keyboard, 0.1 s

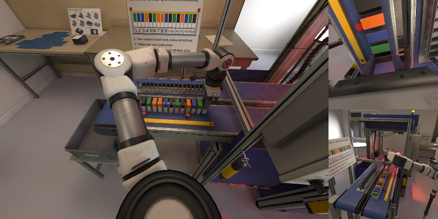R 202 438 428, -1 100 -1, 7 1 100, 43. Base. Camera 1395, 0 75 66, 100 0 0

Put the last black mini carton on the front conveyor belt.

> f1 x6
